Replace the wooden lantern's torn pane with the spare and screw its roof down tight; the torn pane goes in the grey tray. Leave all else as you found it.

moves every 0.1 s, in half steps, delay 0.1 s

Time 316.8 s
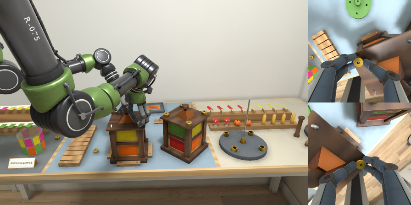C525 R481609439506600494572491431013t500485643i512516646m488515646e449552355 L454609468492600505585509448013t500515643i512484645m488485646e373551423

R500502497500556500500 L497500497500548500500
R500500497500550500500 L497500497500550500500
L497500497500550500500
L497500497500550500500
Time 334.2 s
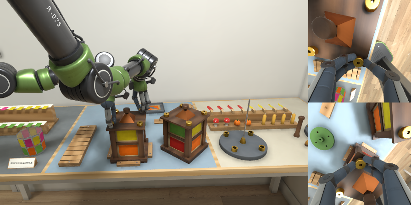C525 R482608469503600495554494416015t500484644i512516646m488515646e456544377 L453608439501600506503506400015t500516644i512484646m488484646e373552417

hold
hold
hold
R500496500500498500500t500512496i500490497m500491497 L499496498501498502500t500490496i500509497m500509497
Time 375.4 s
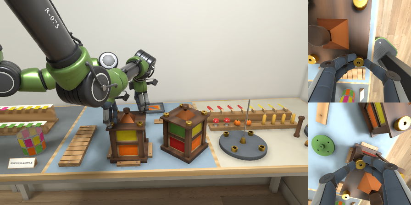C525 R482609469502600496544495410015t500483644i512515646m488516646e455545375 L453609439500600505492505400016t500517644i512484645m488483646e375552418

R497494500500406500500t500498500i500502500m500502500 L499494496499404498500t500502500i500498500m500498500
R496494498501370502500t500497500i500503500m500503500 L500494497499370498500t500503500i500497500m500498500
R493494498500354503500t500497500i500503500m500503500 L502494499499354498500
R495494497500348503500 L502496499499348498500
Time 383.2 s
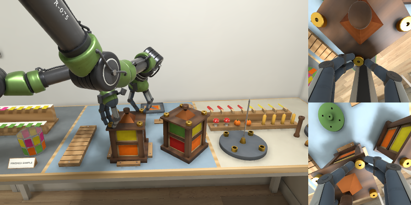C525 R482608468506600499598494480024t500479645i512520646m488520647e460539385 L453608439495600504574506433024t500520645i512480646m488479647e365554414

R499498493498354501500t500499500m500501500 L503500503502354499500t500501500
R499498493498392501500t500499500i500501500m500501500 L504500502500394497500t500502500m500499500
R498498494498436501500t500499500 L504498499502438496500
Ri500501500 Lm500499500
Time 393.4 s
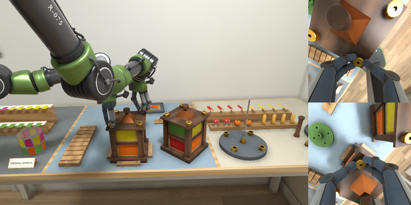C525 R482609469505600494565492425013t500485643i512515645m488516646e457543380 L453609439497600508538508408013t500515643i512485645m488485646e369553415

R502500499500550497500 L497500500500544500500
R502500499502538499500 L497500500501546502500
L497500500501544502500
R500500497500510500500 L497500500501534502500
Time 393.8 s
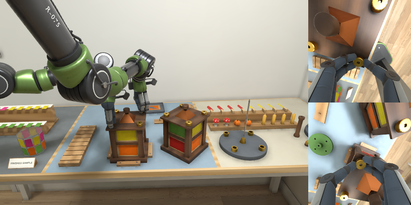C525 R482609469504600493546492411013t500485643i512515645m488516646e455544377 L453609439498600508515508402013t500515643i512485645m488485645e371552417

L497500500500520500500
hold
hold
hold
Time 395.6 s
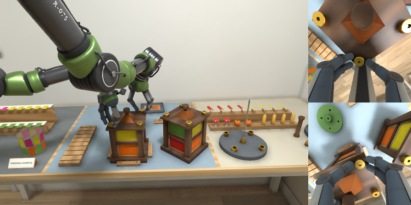C525 R482608468506600499596494474029t500477645i512523646m488523646e461538386 L453608439495600503574506433029t500523645i512478646m488477646e363554413

R499498493500360500500 L501500502502372499500
R499498493498398501500t500499500 L503500500502406499500t500501500i500499500
R498498494498442501500 L502500499500446497500
L502498499
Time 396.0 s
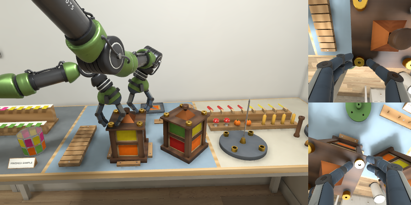C525 R482608468505600503586494550031t500475645i512523647m488524646e463529397 L453608440494600500600506499031t500525645i512476647m488476647e357554410

hold
L500498497
hold
Rt500504500i500496500m500497500 Lt500496500i500504500m500504500
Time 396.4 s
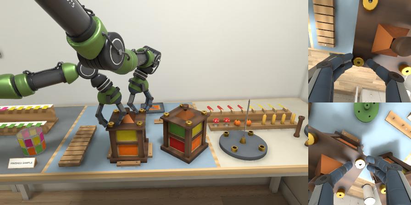C525 R482608468504600503583495556032t500475645i512523647m488524646e463529398 L453608440495600499600505506032t500525645i512476647m488476647e357554410

Rt500511500i500489500m500489500 Lt500489500i500512500m500512500
Rt500511500 L499502498t500491500i500508500m500508500
R497500497502502499500t500504499i500496499m500497500 L499502498501502502500t500491497i500507498m500508498
R497502497503502497500t500514493i500489495m500491496 L500504497t500482491i500514494m500516493
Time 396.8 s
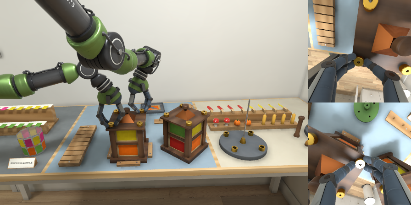C525 R482608468505600503583495555017t500482646i512517647m488517647e463529398 L453608440495600499600505505018t500518646i512483647m488482647e357554410

R497504497505502496500t500527485i500478490m500481491 L500504497501502504500t500471482i500523488m500525487
R499502498503502495500t500532480i500472486m500475487 L500504497500502506500t500469481i500525487m500527486
R499502498503506495500 L499502498500506506500t500469481i500526487m500528486
R500500500500510497500t500531482i500472486m500475488 L499502498500510503500t500470483
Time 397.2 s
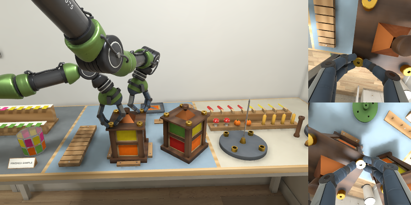C525 R482609467507600504584492554013t500485643i512516646m488515645e462531396 L453609440492600500600508504013t500515643i512485645m488484646e358554410

R500500500502518499500 L499502498501520502500
R500500500500528500500i500471486 L499502498500528500500
R500500500500540500500 L497502497500536500500
R500500500500546500500 L497500497500538500500
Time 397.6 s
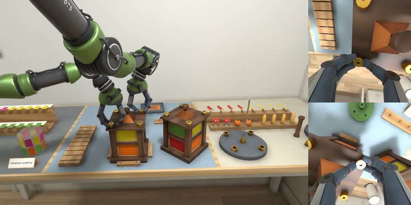C525 R481609468508600504590491543013t500485643i512515646m488516645e462532395 L453609440491600501599509492013t500515643i512485645m488484646e359554411

R500500500500540500500 L497502497500530500500
R500500500500532500500 L497502497500520500500
R500500500500526500500
R500500500500522500500
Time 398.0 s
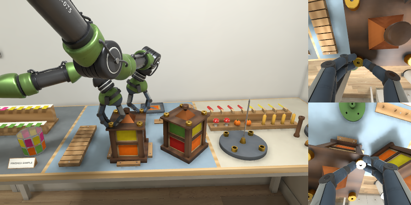C525 R481609468509600502596491526013t500485643i512515646m488516645e462533393 L453609439492600502598509480013t500515643i512485645m488484646e360554411

R500500500500520500500
R502500499500518500500
R502500499502514499500
hold
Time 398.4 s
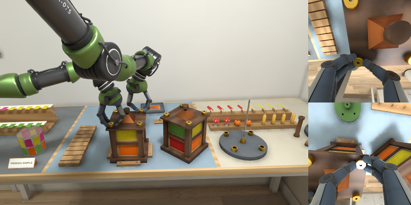C525 R481609468509600501598491517013t500485643i512515646m488516645e461534392 L453609439492600502597509479013t500515643i512485645m488484646e360554411

hold
hold
hold
R502498499500500506500t500516493i500485494m500486495 L497500500500500497500t500484493i500514495m500515494
R502496499499500508500t500501500i500499500m500499500 L497498500499500493500t500501500i500501500m500501500
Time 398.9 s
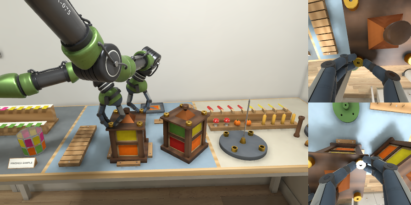C525 R481609468509600501599491514013t500485643i512515646m488516645e461535391 L453609439492600502597509479013t500515643i512485645m488484646e360554411

Rt500499500i500501500m500501500 Lt500501500i500499500m500499500
R500496497t500498500i500503500m500502500 L499496498t500502500i500497500m500497500
R500496497t500498500i500504500m500503500 Lt500502500i500497500m500497500
R500494497t500492500i500510500m500508500 L497494497t500508500i500491500m500491500
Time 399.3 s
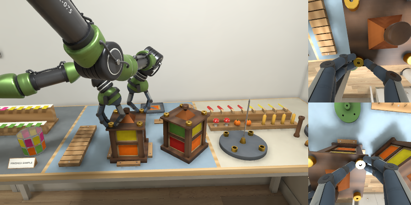C525 R482609468506600501599494515018t500482644i512517646m488518646e462534392 L453609440494600501598506479019t500518644i512483646m488482646e359554411

R499490498t500480501i500519500m500517500 L497492497t500519501i500483500m500482500
R497484497t500476501i500523500m500522500 L497486497t500523501i500478500m500478500
R497468497500504500500t500483501i500517500 L497472497t500517501
R498450491500514500500m500510500 L493456498
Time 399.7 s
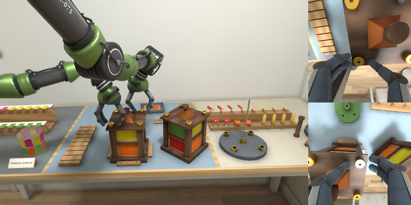C525 R482608468505600501599494514052t500464645i512534647m488533646e462534392 L453608439495600502598505479051t500535645i512467646m488466647e358554411

R502428472500534500500 L470442497i500495500
R504416444500554497500 L441438493500500503500t500502500
R505422408500566497500 L411442490
R504436383499568496500 L390450487501500504500
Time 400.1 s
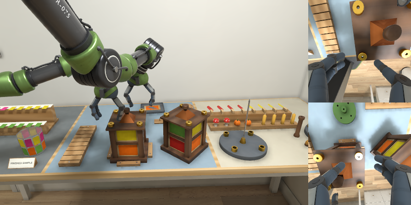C525 R482598465506600500600494500069t500457646i512543647m488542646e461539386 L450600439495600501598506479069t500543645i512457646m488457646e356554410

R505458369499560496500 L379460486
R507478367499546496500 L379468486501500504500
R506496391497522497500 L397478489
R504508422499502498500 L421486492
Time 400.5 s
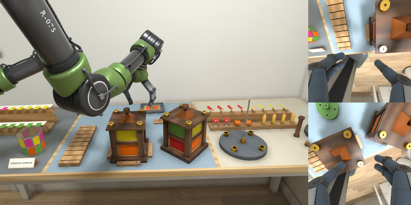C525 R483590446508600498594492467069t500456646i512543646m488542646e455548367 L432593437493600502597507479070t500544645i512457646m488457646e342553403

R503510455499492498500 L452492497
R502508477
hold
hold
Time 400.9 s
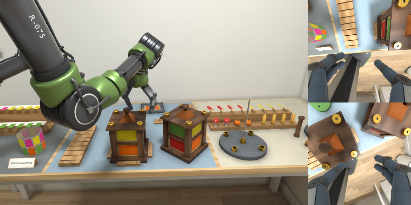C525 R484591436509600498594491467069t500456646i512543646m488542646e452551359 L422591437492600502597508479070t500544645i512457646m488457646e335551398

L497500497501500502500
hold
hold
hold
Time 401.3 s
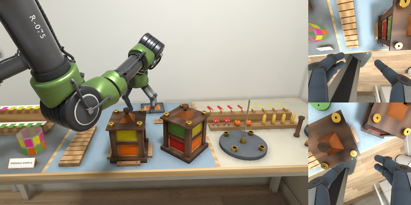C525 R484592436509600498594491468069t500456646i512543646m488542646e452551359 L422591437492600502597509479070t500544645i512457646m488457646e335551398

hold
R501492483500506500500 L499498498
R503484463500514500500
R505474435500526500500
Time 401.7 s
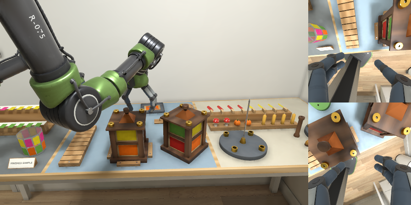C525 R484591435509600497594491466069t500456646i512543646m488542646e452551359 L422591437491600502597509479070t500544645i512457646m488457646e335551398

R505464414500536500500
R506460400500542500500
R506458397500542500500
R506464413500536500500
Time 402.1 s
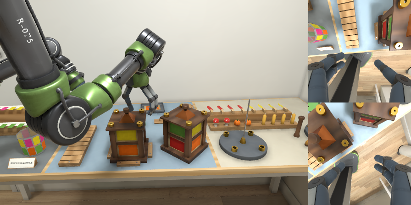C525 R485585420508600496584491447069t500456646i512543646m488542646e446554347 L422591437492600502597509479070t500544645i512457646m488457646e335551398

R505472432500528500500
R503482458499518498500
hold
L499500498
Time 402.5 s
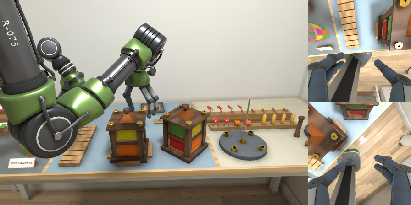C525 R486582412508600495577491437069t500456646i512543646m488542646e443554342 L422591437492600502597509479070t500544645i512457646m488457646e335551398

hold
hold
hold
hold
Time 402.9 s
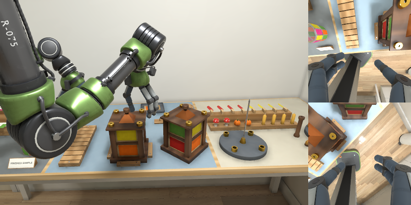C525 R486581411508600495577490437069t500456646i512543646m488542646e443554342 L422591437491600502597509479070t500544645i512457646m488457646e335551398

hold
R496500498
hold
hold
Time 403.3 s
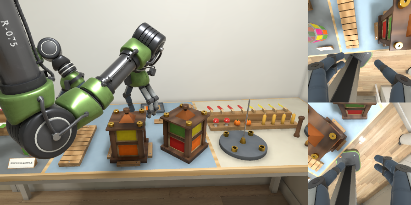C525 R486582411508600495577490437069t500456646i512543646m488542646e443554342 L422591437492600502597509479070t500544645i512457646m488457646e335551398

hold
hold
hold
hold
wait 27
done
